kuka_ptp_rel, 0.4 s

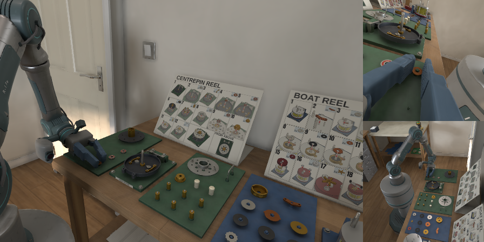R joints 10 41 120 -43 87 -15, 285 -219 27, -79 -55 -27, -58 81 3, 18. Torso joints 75. Base. Camera -368 -244 431, 86 -35 -37, -35 -93 7

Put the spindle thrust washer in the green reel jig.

PTP_REL {A1 1.10, A2 -2.60, A3 0.84, A4 -0.83, A5 0.59, A6 -1.68}
GRIP(15.8)
